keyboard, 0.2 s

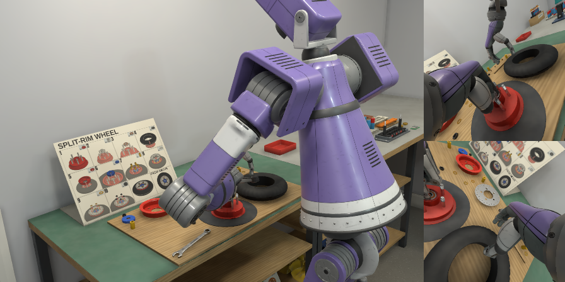R 79 629 1521, 14 99 -4, -95 14 27, 65, tips 15 6 124, 21 87 125, 4 87 125, -12 88 121. L 31 641 1350, 4 94 35, 16 34 -93, 0, tips 21 -45 80, 17 -49 125, 6 -44 74, -10 -40 66. Base. Camera 709, -1 31 95, 100 5 0

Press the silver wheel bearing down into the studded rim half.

L> a1 r18
